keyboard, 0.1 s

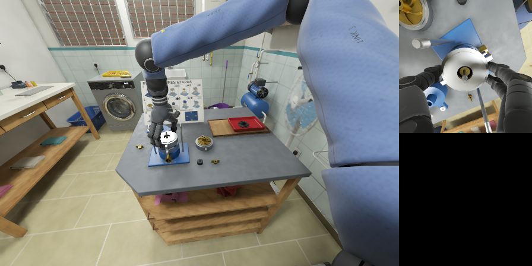R -159 393 506, 0 100 -1, -45 -1 -89, 91, tips 0 -60 176, 15 55 178, -15 53 178. Base. Head -12 36. Camera 507, 0 58 81, 100 0 0

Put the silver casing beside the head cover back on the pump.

> f3 x15
